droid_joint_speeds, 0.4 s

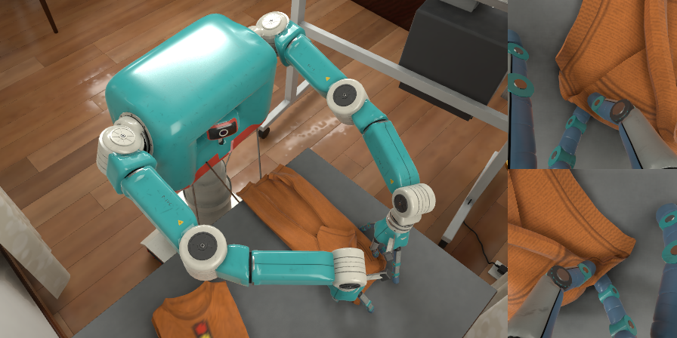R joints 85 29 -67 54 -88 82 -51, 605 -107 796, -1 21 -98, 2 -98 -21, 0, tips 0 -5 124, 75 0 122, 0 8 125, -85 0 117. L joints 100 10 -104 23 -48 76 -89, 615 29 797, -4 -21 -98, -45 -87 21, 0, tips 0 3 124, 81 0 120, 0 -9 126, -75 0 122. Torso joints 312. Base. Camera 703 -545 1841, -39 44 -81, 75 66 0

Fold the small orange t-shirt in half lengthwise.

[0.01, 0.03, 0.00, 0.06, -0.01, 0.00, 0.04, 1.00, 0.000, 0.000, 0.000, 0.000, 0.000, 0.000, 0.000, 0.000, 0.000, 0.000, 0.000, 0.000, -0.12, 0.10, 0.70, 0.17, -0.74, 0.09, 0.17, 1.00, 0.000, 0.000, 0.000, 0.000, 0.000, 0.000, 0.000, 0.000, 0.000, 0.000, 0.000, 0.000, -0.001, 0.000, 0.000, 0.000]
